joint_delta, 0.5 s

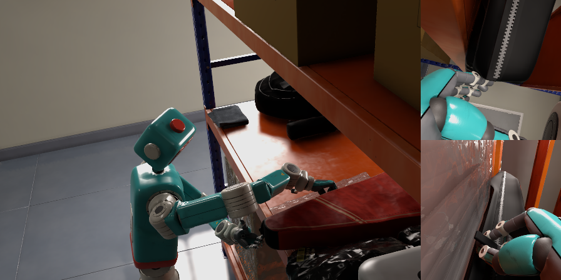R joints 125 28 -122 74 50 -55 42, 552 -189 34, 36 -57 -74, 93 26 26, 0, tips 9 29 80, 12 33 82, 4 30 41, -6 28 37, -14 28 34. L joints 51 -14 -76 86 -92 -16 -76, 277 -250 57, -5 -51 86, -54 74 40, 61, tips 10 5 82, 13 -65 83, 3 -66 83, -8 -67 80, -19 -66 69. Torso joints 197. Camera 22 -1259 894, 15 87 -47, 97 -22 -11

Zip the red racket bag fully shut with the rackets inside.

R613624495797577297514500t504520488i503479486m500500500r500500500l500499501 L513504487498509484506501t500499500i502498499m500500500r500500500l500499499 T501
